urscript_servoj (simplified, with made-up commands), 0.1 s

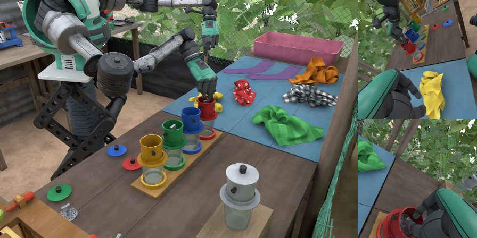R joints 63 39 -69 107 31 -107 101, 505 -175 175, 0 -1 -100, 68 -73 0, 2, tips 18 34 125, 16 58 126, 6 45 63, -10 43 56, -22 42 51. L joints 73 52 -67 84 109 -77 -63, 507 196 221, 0 0 -100, 0 100 0, 5, tips 15 -32 124, 15 -61 125, 6 -44 74, -10 -40 66, -21 -39 60. Torso joints 297. Base. Camera 470 -1146 649, -6 86 -51, 100 6 -1
right: servoj([1.0984, 0.6834, -1.1986, 1.8713, 0.5331, -1.8712, 1.7589])
right: rq_move(249)
right: set_thumb([0.018, 0.034, 0.125])
right: set_index([0.016, 0.058, 0.126])
right: set_middle([0.006, 0.045, 0.063])
right: set_ring([-0.010, 0.043, 0.056])
right: set_little([-0.022, 0.042, 0.051])
left: servoj([1.2755, 0.9117, -1.1711, 1.4745, 1.9111, -1.3398, -1.1072])
left: rq_move(242)
left: set_thumb([0.015, -0.032, 0.124])
left: set_index([0.015, -0.061, 0.125])
left: set_middle([0.006, -0.044, 0.074])
left: set_ring([-0.010, -0.040, 0.066])
left: set_little([-0.021, -0.039, 0.060])
set_torso([0.297])
set_base([0.000, 0.000, 0.0000])

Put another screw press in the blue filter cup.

right: servoj([1.1159, 0.6818, -1.1801, 1.8796, 0.5506, -1.8980, 1.7444])
right: rq_move(241)
right: set_thumb([0.017, 0.032, 0.125])
right: set_index([0.015, 0.062, 0.126])
right: set_middle([0.006, 0.043, 0.069])
right: set_ring([-0.010, 0.042, 0.061])
right: set_little([-0.021, 0.039, 0.055])
left: rq_move(241)
left: set_thumb([0.015, -0.033, 0.124])
left: set_index([0.015, -0.062, 0.125])
set_base([0.000, 0.000, 0.0001])
